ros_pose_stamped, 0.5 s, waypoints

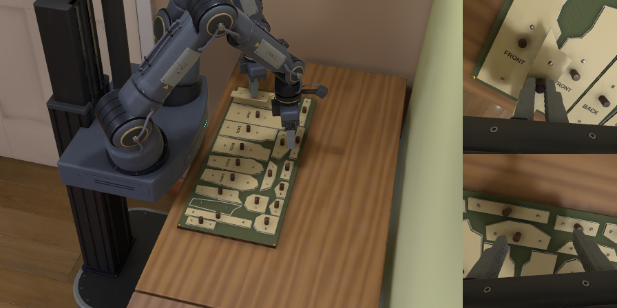R 419 60 92, 9 3 -100, 26 -96 -1, 79. L 273 241 75, 0 1 -100, 46 -89 -1, 11. Base. Camera 612 -1298 1294, -19 71 -68, 97 26 0
right_pose: {position: {x: 0.4188, y: 0.0604, z: 0.0923}, orientation: {x: -0.990, y: -0.132, z: -0.048, w: 0.011}}
right_gripper: {position: 0.0790}
left_pose: {position: {x: 0.2727, y: 0.2415, z: 0.0752}, orientation: {x: -0.972, y: -0.236, z: 0.000, w: 0.005}}
left_gripper: {position: 0.0108}
base: {forward: 0.0000, left: 0.0000, turn_left: 0.000}

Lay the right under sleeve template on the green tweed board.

right_pose: {position: {x: 0.4130, y: -0.0682, z: 0.1037}, orientation: {x: -0.991, y: -0.133, z: -0.034, w: 0.008}}
right_gripper: {position: 0.1098}
left_pose: {position: {x: 0.2730, y: 0.0892, z: 0.0758}, orientation: {x: -0.975, y: -0.222, z: -0.001, w: 0.000}}
left_gripper: {position: 0.0000}
base: {forward: -0.0001, left: -0.0003, turn_left: 0.000}
